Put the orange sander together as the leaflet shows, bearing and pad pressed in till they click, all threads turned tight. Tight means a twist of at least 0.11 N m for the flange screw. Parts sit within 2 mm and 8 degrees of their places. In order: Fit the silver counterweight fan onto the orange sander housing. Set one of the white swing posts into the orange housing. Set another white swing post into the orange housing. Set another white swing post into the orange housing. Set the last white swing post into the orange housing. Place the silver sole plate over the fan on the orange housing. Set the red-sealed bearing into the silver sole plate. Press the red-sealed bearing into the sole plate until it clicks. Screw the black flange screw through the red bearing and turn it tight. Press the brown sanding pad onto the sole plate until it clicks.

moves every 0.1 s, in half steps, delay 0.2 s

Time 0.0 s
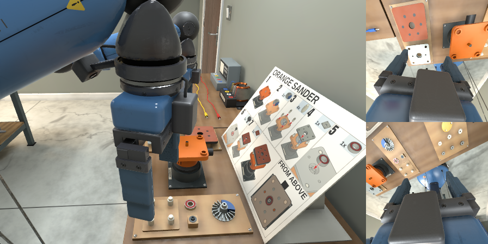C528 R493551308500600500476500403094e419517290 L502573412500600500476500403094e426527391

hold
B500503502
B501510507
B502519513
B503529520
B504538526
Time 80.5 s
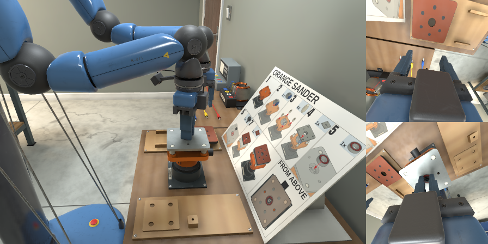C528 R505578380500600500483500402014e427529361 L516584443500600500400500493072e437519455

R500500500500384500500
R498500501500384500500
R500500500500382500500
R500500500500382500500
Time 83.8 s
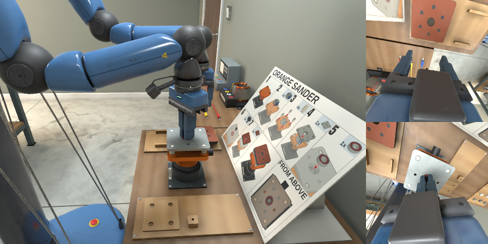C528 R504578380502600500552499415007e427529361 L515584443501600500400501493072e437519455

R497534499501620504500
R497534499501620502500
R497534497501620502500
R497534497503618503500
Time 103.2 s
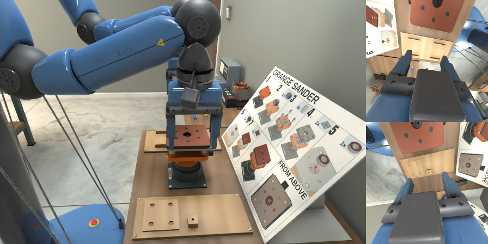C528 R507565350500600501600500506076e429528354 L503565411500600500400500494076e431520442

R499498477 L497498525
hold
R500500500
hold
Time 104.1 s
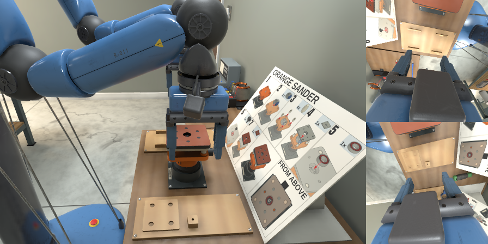C528 R507564341500600500600500506076e431528351 L502564419500600500400500494076e429522447

hold
hold
hold
hold
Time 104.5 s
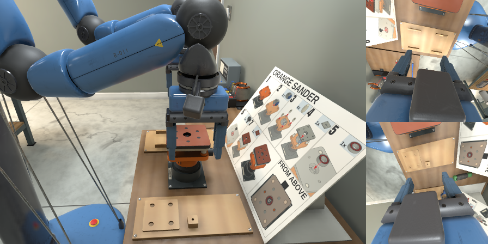C528 R507564341500600500600500506076e431528351 L502564419500600500400500494076e429522447

done
